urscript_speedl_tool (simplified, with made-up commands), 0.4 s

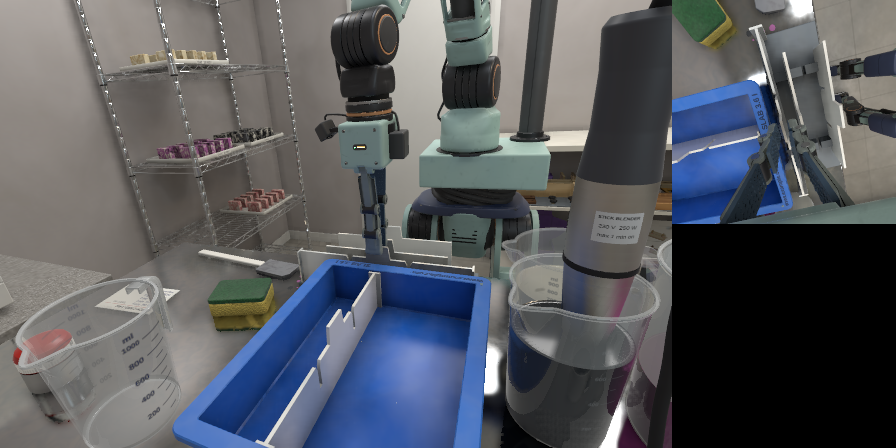R 42 230 504, 0 100 1, 39 -1 92, 15. Base. Camera 334, -3 37 93, 100 9 0

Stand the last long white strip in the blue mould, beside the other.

speedl(in_tool([-0.001, 0.000, 0.019, 0.00, 0.00, 0.00]), a=5)
rq_move(227)
set_base([0.000, 0.000, 0.000])
